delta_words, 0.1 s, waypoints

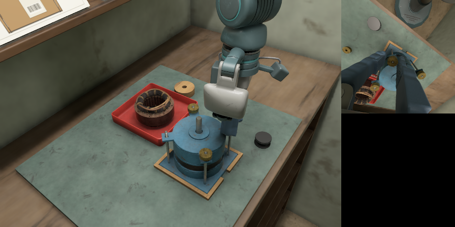R 95 423 423, -6 99 -12, -37 -13 -92, 31. Camera 545, -4 66 75, 100 6 0

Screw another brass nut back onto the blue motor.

R right 8 near 1 ccw 30
